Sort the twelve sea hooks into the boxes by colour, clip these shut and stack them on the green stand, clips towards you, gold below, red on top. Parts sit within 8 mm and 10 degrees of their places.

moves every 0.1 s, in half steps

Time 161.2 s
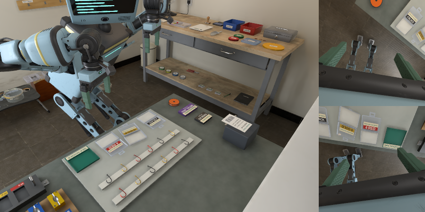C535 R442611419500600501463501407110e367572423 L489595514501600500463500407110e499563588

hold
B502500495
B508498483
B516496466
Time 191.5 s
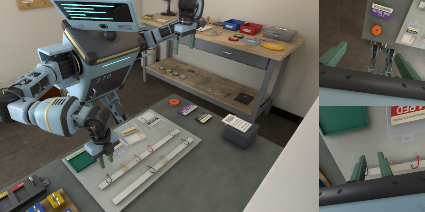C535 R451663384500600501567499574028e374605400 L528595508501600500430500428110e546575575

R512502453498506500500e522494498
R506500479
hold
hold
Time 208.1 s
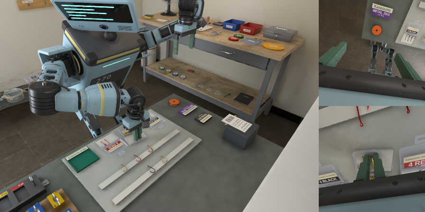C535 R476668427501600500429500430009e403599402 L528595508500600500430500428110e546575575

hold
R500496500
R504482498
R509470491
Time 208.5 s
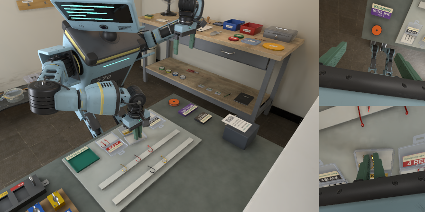C535 R477665427501600500429501430009e403598402 L528595508500600500430500428110e546575575

R532474469498498500500e521484508
R554488450498496500519e535494511
R556496449500496500500e537504511
R541500461500496500500e533506509
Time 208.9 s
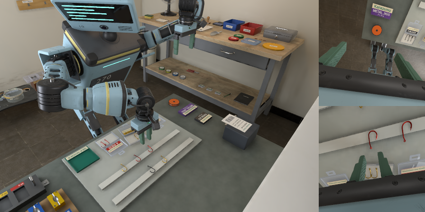C535 R487663418500600500431500428028e410597405 L528595508500600500430500428110e546576575

R522500478
hold
hold
hold
hold
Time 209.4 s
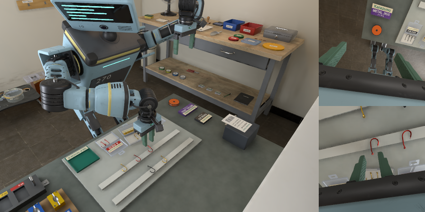C535 R489663416501600500431500427028e412597405 L528595508500600500430500428110e546575575

hold
R502512498500500500486
R502524498
R502526498
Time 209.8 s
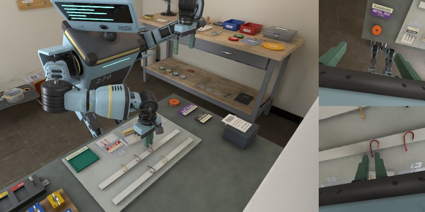C535 R489666416500600500431500427014e412599405 L528595508500600500430500428110e546575575

R500518498
R500510500
R500504500500500502486
hold
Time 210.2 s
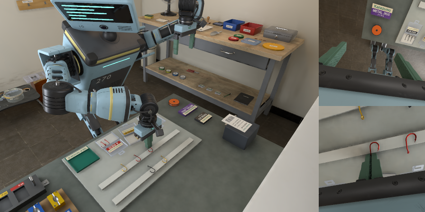C535 R489668416500600500431500427002e413600405 L528595508500600500430500428110e546575575

hold
hold
R500498500
R498486500
R494474502
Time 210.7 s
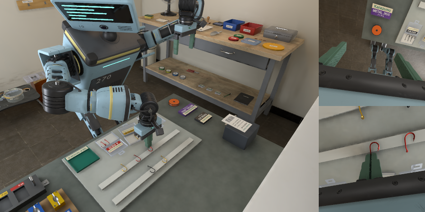C535 R489666416500600500431500427001e413600405 L528595508500600500430500428110e546575575

R477474508500498500500
R453482514500494500500
R423490522500492500500e430486481
R400496528502490500500e412488481
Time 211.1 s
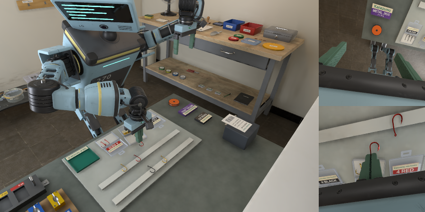C535 R476662419500600499435500424001e403597403 L528595508500600500430500428110e546575575

R388500531502488500500e402494484
R386502533502486500500e397502488
R392498533500488500500e405502495
R400500530500488502500
